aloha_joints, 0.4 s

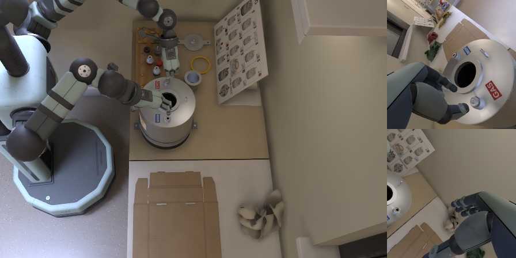R joints 170 30 52 90 76 -36 -37, 453 -216 1227, 0 0 -100, 100 0 0, 81, tips 13 -10 103, 18 89 104, 3 90 105, -11 90 102. L joints 126 18 64 74 36 -50 -90, 535 1 1050, 1 -5 -100, -7 100 -5, 14, tips 13 -21 104, 13 -58 106, 5 -37 57, -8 -34 52. Torso joints 655. Base. Camera 412 -730 2264, 14 38 -91, 99 -14 9
[2.200, 0.318, 1.122, 1.292, 0.629, -0.865, -1.579, 0.18, 0.013, -0.021, 0.104, 0.013, -0.058, 0.106, 0.005, -0.037, 0.057, -0.008, -0.034, 0.052, 2.961, 0.521, 0.904, 1.579, 1.328, -0.625, -0.654, 1.00, 0.013, -0.010, 0.103, 0.018, 0.089, 0.104, 0.003, 0.090, 0.105, -0.011, 0.090, 0.102, 0.655, 0.000, 0.000, 0.000]

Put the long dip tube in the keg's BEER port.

[2.289, 0.259, 1.095, 1.165, 0.650, -1.014, -1.561, 0.20, 0.013, -0.020, 0.104, 0.012, -0.058, 0.106, 0.005, -0.037, 0.061, -0.008, -0.033, 0.056, 2.960, 0.520, 0.904, 1.577, 1.328, -0.625, -0.654, 1.00, 0.013, -0.010, 0.103, 0.018, 0.089, 0.104, 0.003, 0.090, 0.105, -0.011, 0.090, 0.102, 0.655, 0.000, 0.000, 0.000]
